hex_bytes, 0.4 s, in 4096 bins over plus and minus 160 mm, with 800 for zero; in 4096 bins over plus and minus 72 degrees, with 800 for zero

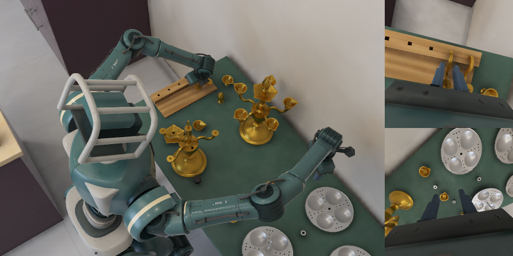R 409 1417 687, 0 100 -1, 22 -1 -98, 46. L 4 1582 1190, -22 91 34, 83 -1 56, 20. Base. Camera 2403, 0 86 52, 100 0 0

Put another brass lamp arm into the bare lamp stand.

8008008008008008009567A87F98C6800800800D0B800800800
